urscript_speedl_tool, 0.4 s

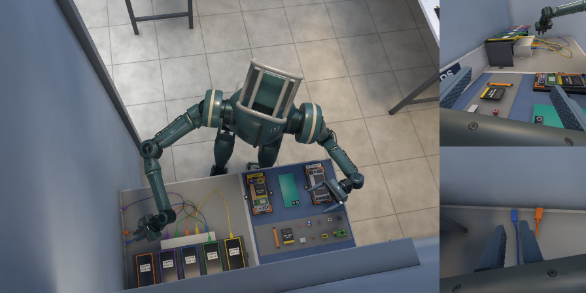R -296 1599 122, -69 64 -33, -44 -2 90, 20. L 523 1515 276, -90 7 -44, -39 35 85, 110. Base. Camera 2515, 5 94 33, 100 -5 0

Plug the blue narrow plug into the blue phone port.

speedl(in_tool([-0.018, 0.001, 0.040, -0.10, 0.00, 0.10]), a=5) # right
rq_move(208) # right
speedl(in_tool([0.000, 0.000, 0.000, 0.00, 0.00, 0.00]), a=5) # left
rq_move(0) # left
set_base([0.000, 0.000, 0.000])
